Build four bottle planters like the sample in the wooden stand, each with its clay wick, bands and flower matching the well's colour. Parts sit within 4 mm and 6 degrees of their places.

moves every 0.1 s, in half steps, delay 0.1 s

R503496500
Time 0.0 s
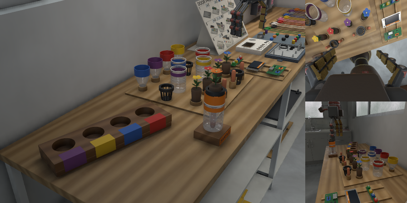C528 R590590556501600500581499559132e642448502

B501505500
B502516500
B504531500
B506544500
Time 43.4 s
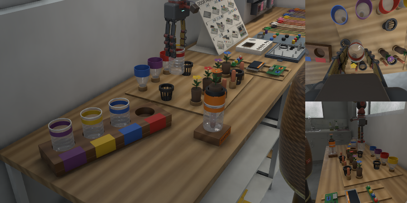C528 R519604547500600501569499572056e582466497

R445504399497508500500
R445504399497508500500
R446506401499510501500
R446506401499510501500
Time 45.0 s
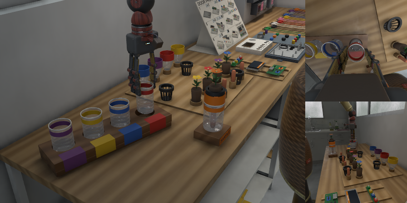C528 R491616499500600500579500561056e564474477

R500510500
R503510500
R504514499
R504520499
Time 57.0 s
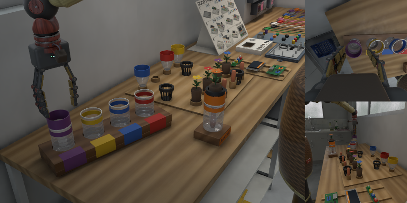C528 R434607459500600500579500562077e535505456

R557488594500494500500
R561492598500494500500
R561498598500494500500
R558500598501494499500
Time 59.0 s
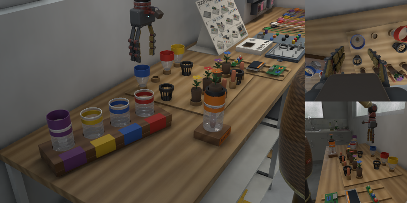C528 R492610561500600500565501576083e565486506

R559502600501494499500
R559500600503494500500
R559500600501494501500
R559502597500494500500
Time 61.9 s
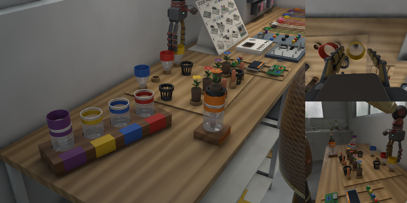C528 R529625626500600500554500584083e581514543

hold
hold
R503496497500500500471
hold
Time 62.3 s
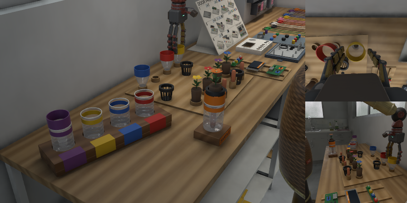C528 R529626626500600500554500584082e581515543

hold
hold
hold
hold
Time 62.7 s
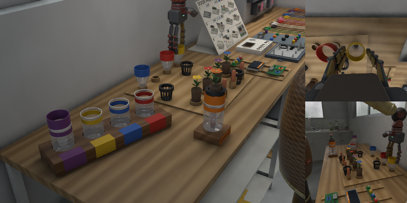C528 R529626626500600500554500584068e581515543

hold
hold
R503494497
R503480497
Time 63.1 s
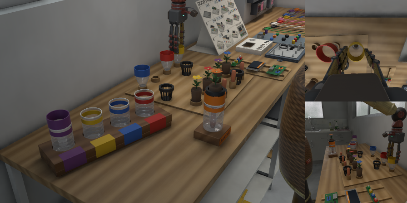C528 R529626626500600500554500584057e581515543

R501462499
R501444499
R502434496
R499418490
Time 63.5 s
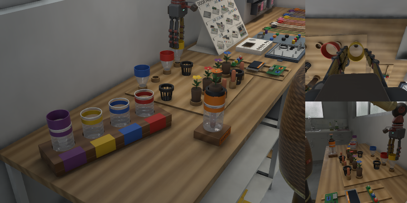C528 R529619626500600500554500584056e582511542

R493404480500502500500
R484402458
R474412438499504499500
R462434418499506499500
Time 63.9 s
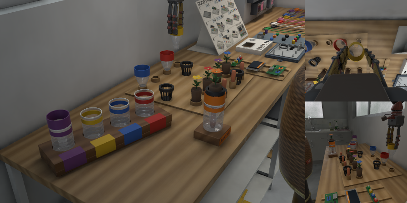C528 R525598618500600500555500583056e582495535

R456456405499506499500
R452478398500506500500
R452488398499506501500
R454496397497506500500
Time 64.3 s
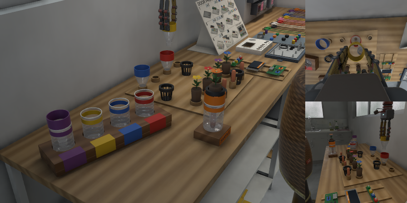C528 R515593598500600501559499581056e579484522

R453496400497506500500
R453498400499506501500
R455496398499506501500
R455496395500506500500
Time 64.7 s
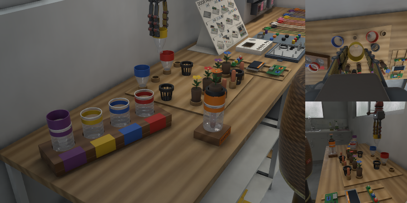C528 R506593580500600501562500578056e576480514

R454496397500508500500
R452498398499508501500
R455498398497506500500
R453496400497506500500
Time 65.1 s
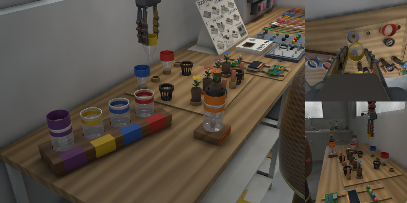C528 R494593555500600501567499575056e571475501

R452496398499506501500
R454498397499506501500
R454496397499506501500
R455496398499506501500
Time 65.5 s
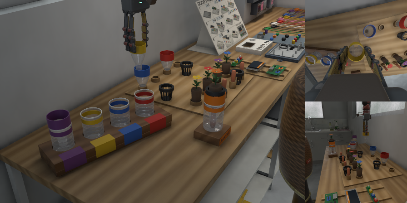C528 R483593534500600501570499571056e566474491

R455496398499506501500
R455496398499506501500
R452496398499506501500
R452498398500506500500
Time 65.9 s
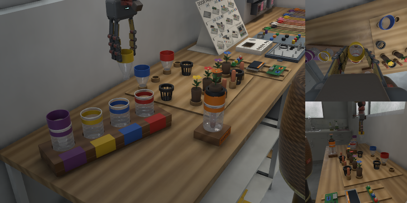C528 R474593515500600500573500569056e563474483

R452498398500506500500
R455498398499506501500
R455496398499506501500
R455498398499506501500
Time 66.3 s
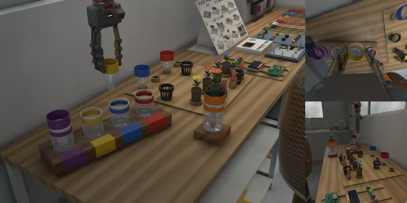C528 R463593494500600501576499565056e557477473

R453500400499506501500
R460504410499506501500
R466508423499506501500
R480516451
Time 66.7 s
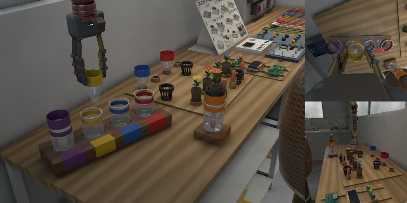C528 R453595474500600501579499562056e551482464

R492522475
R502538493
R503548497
R504550499
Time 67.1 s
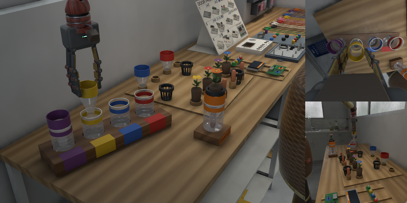C528 R451603469500600500579500561056e546488461

R503538500
R503518500
Re482512500
hold
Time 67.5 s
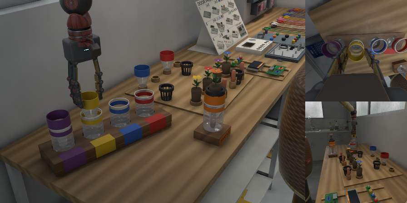C528 R451609469500600500579500561056e545490461

hold
R503508500
R503518500
R506526500
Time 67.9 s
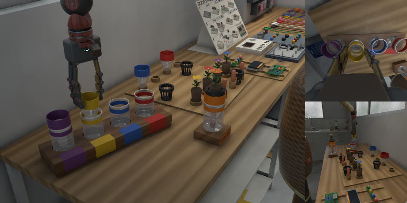C528 R451611469500600500579500561056e544491461

R503522500
R504518499
R504512499500500500520
R504504499
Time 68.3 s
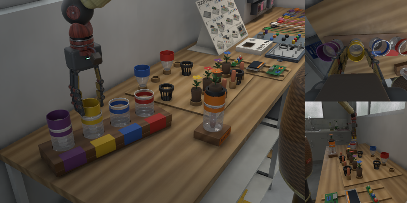C528 R451616469500600500579500561056e543493461

hold
hold
R503496500
hold
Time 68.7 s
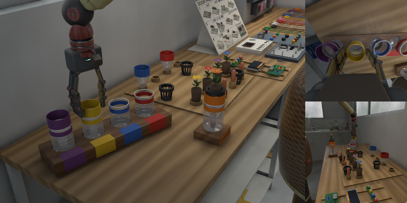C528 R451616469500600500579500561076e543494461

R503492500
R503478500
R504462502
R507454507
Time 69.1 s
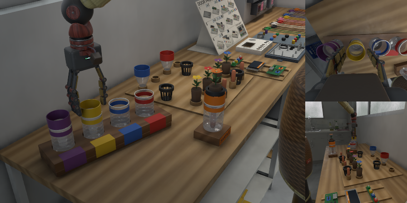C528 R451614469500600500579500561076e543493461

R513458521500498500506
R524468551500494500500
R534480580500492500500
R542494599500490500500
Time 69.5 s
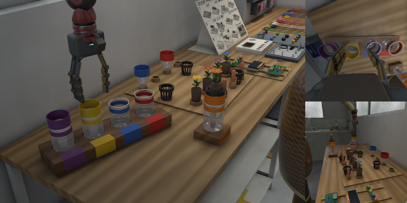C528 R454607477500600500578500563076e547488464

R543498606500490500500
R545504607500488500500
R545502607500488500500
R546506606501488499500
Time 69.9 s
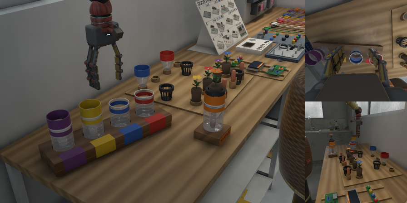C528 R463608499500600499572501569082e551485475

R545504607503490500500
R545506607503490500500
R545506607501488499500
R546506606501488499500
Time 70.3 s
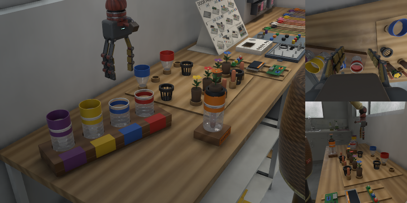C528 R473610524500600500565500576082e556485489

R545506607501490501500
R545506607501490501500
R545506605501488499500
R544510600501488499500
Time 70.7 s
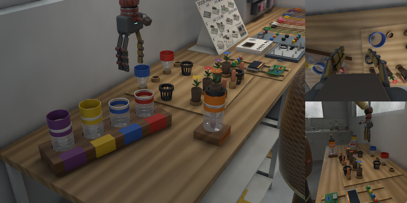C528 R482612547500600499559500581082e560488501

R539512592501490501500
R530514570501494501500
R520512544503496500500
R510508518
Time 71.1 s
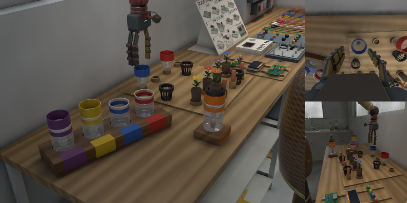C528 R488615561500600499555501584082e562491508

hold
hold
hold
hold
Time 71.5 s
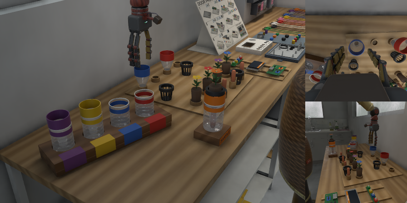C528 R488616563500600500554500584082e562492509

hold
hold
R504494499
hold
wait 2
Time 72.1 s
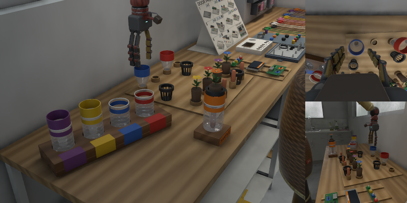C528 R488616563500600500554500584082e562492509

R501508501
R501520504
R503534503
R503538503
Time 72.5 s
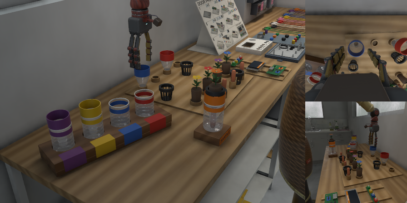C528 R488620563500600500554500584082e561495510

R504534499
R503522500
hold
R504500499
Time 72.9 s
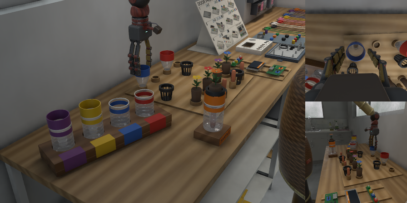C528 R488626564500600500554500584082e559498511

hold
R503496497500500500471
hold
hold
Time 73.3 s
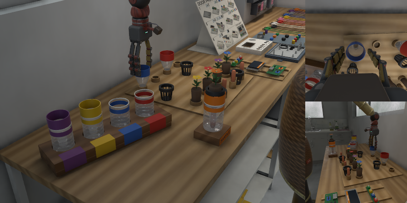C528 R488626563500600500554500584082e559498511

R503496500
hold
hold
hold
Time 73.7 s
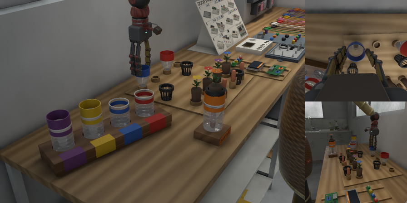C528 R488626563500600500554500584064e559498511

hold
hold
hold
R504496499
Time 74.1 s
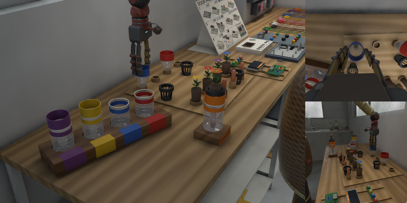C528 R488626564500600500554500584057e559498511

R504482499
R501462499
R501442499
R502436490
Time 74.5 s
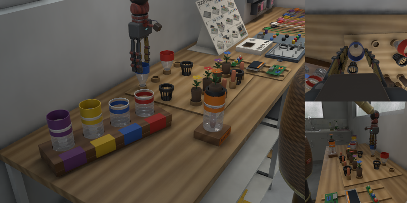C528 R488620563500600500554500584056e561494510

R496430466500504500500
R490428437500508500500
R484434413500510500500
R483448397499512499500
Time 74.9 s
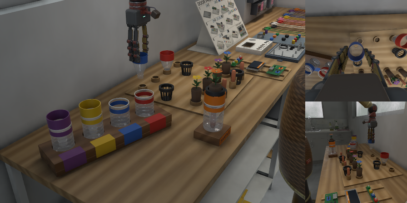C528 R486608555500600501557500582056e563487505

R481462391497514500500
R480470390497514500500
R480472390497514500500
R480472390500514500500
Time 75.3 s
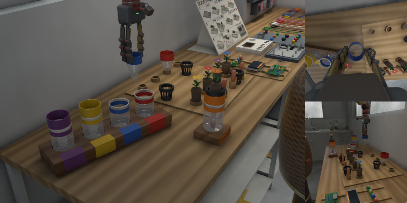C528 R481600529500600500566500575056e563477489

R481472388500514500500
R481474388497514500500
R481474388497514500500
R480478390497514500500
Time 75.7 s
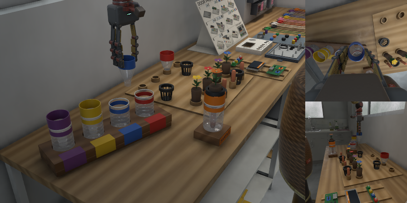C528 R476596509500600500573500569056e563473480

R481484394499512501500
R483494403500512500500
R490512429
R495530459497504500500
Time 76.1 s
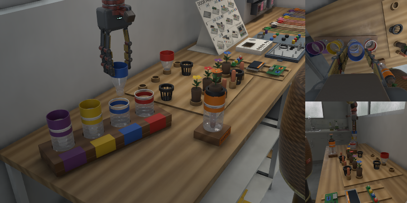C528 R472594487500600501579499562056e562471470

R501546486497502500500
R501552499
R503548500
R503538500
